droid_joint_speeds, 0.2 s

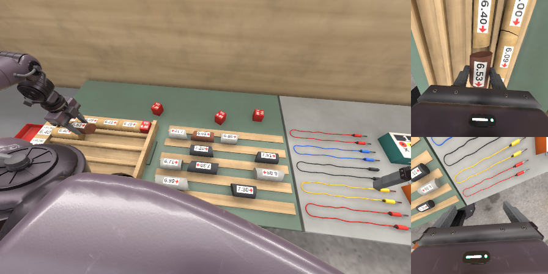R joints -16 127 11 117 -65 28 132, 408 -367 257, 0 0 -100, -1 -100 0, 110. L joints 69 103 -89 74 -72 10 -8, 249 690 107, 0 0 -100, 95 32 0, 47. Torso joints 779. Base. Head 26 57. Camera 117 33 653, 49 24 -84, 43 -90 0

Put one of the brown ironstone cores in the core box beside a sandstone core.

[0.00, 0.00, 0.00, 0.00, 0.00, 0.00, 0.00, 0.00, -0.04, -0.05, -0.08, -0.04, 0.11, 0.04, 0.01, 0.73, 0.000, 0.000, 0.000, 0.00, 0.00, 0.00]
